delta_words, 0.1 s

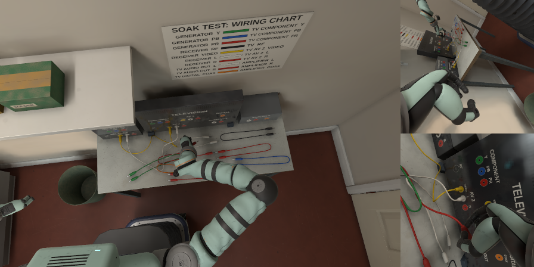R -32 1102 269, 37 91 18, -42 -1 91, 2, tips 15 29 90, 16 48 92, 5 38 53. L -696 1093 38, -17 91 37, -91 0 -41, 8, tips 15 -24 91, 15 -54 92, 6 -36 62. Base. Camera 1218, 0 96 28, 100 0 0

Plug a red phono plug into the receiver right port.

R left 19 up 12 ccw 7 tipleft 1 close 2t501511495i501489494m500500500 L right 0 tipaway 0 open 1t500500500i500501500m500500500 B500500500
